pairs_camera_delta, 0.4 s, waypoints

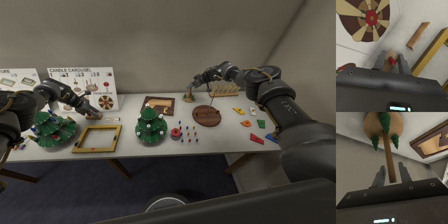R 162 -196 846, -57 17 80, -60 59 -55, 35. L -480 8 759, 38 47 80, 46 65 -60, 34. Base. Camera 606, 0 -68 -74

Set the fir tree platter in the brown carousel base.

R: position x=+0 y=+0 z=+0 grip=-35 | L: position x=+0 y=+0 z=+0 grip=-34
